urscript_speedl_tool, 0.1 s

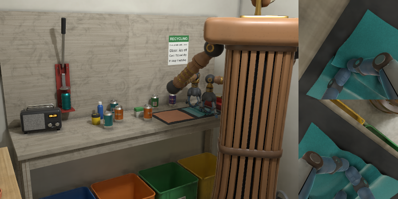R 502 726 2311, 0 100 0, -93 1 -36, 0, tips 0 -12 173, 124 0 174, 0 7 171, -124 0 174. L 403 725 2469, 0 100 0, 93 0 36, 0, tips 0 11 174, 127 0 172, 0 -8 172, -127 0 171. Base. Camera 739, 0 26 97, 100 -1 0

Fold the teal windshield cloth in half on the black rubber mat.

speedl(in_tool([0.000, 0.000, 0.000, 0.00, 0.00, 0.00]), a=5) # right
rq_move(255) # right
set_thumb([0.000, 0.011, -0.007]) # right
set_index([0.000, 0.000, 0.000]) # right
set_middle([0.000, -0.010, -0.007]) # right
set_ring([0.000, 0.000, 0.000]) # right
speedl(in_tool([0.000, 0.000, 0.000, 0.00, 0.00, 0.00]), a=5) # left
rq_move(255) # left
set_thumb([0.000, 0.000, 0.000]) # left
set_index([-0.016, 0.000, 0.001]) # left
set_middle([0.000, 0.000, 0.000]) # left
set_ring([0.034, 0.000, 0.006]) # left
set_base([0.000, 0.000, 0.00])
